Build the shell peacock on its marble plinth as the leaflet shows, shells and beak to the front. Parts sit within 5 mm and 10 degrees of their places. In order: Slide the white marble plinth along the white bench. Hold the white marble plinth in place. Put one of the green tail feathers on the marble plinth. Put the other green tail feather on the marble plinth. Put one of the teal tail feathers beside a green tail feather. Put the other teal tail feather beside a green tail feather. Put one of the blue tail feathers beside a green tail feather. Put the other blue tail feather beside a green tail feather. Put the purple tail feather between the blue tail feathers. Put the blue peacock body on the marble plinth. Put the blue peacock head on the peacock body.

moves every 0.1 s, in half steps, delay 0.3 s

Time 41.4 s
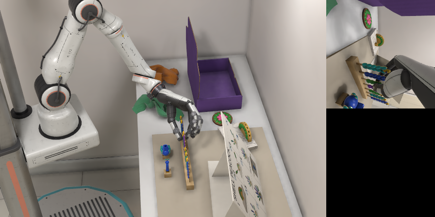C540 R510832604508557418600496508016t529552677i530577676m506602678r483603672l461606655e426701630

R497456500
R497446500
R499442498500502500500
R499450498
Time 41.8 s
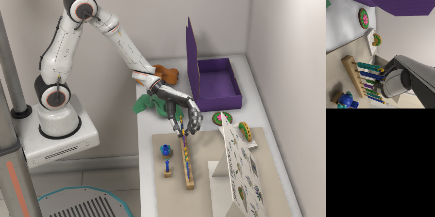C540 R510825604509557418600496508016t529552677i530576676m506602678r483603672l461606655e419698627

R499464498
R499478498
R500488497
hold
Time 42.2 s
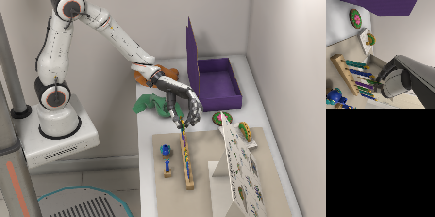C540 R510814604508557418600496507016t529552677i530576676m506602678r483603672l461606655e411694624

R500498500
hold
hold
hold
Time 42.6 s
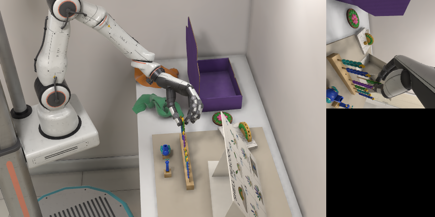C540 R510812603508557418600496507016t529552677i530576676m506602678r483603672l461606655e410694623

hold
R499500498
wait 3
R514482501506498501500
R532464507511498504500
R553450511521498506500
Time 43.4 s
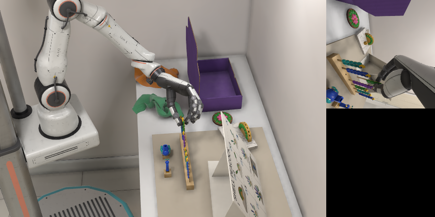C540 R510812604508557418600496507016t529552677i530576676m506602678r483603672l461606655e410694623

R571448514528498508500
R581452511530496509500
R584460508532496507500
R579472502532496507500
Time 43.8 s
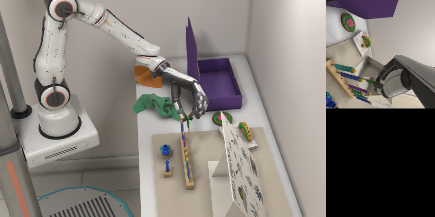C540 R519805606507566425600499508016t529552677i530576676m506602678r483603672l461606655e407693620

R576484497531496506500
R572494493529496504500
R566502489527496504500
R564510486525496502500
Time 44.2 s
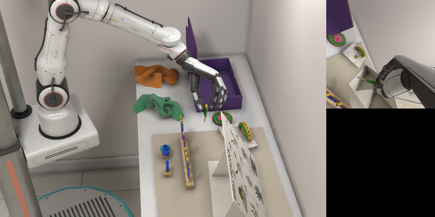C540 R537799609503582442599505511016t529552677i530576676m506602678r483603672l461606655e414695618

R563518482525496502500
R562526477525496505500
R562534475526496507500
R567544471528496506500
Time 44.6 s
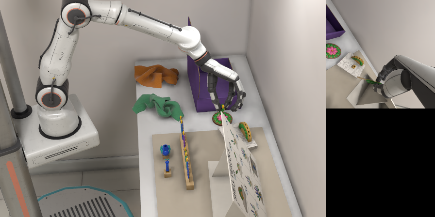C540 R552800608500591459599506515016t529552677i530576676m506602678r483603672l461606655e426699616

R569554467529496504500
R569562461529496504500
R563566461528498506500
R559572459525498505500
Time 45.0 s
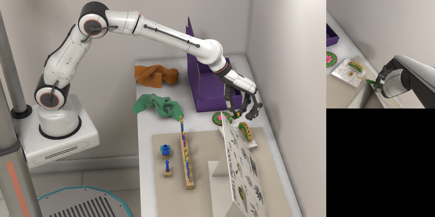C540 R567808603496597477598509519016t529552677i530576676m506602678r483603672l461606655e443710609

R555574460524498504500
R538564474520498502500
R521548491513498500500
R507528499507500499500
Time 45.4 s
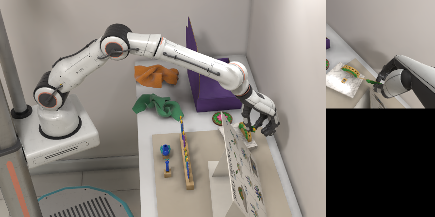C540 R582822595490599496597510523016t529552677i530576676m506602678r483603672l461606655e460730600

R501512502
R500502500
hold
hold
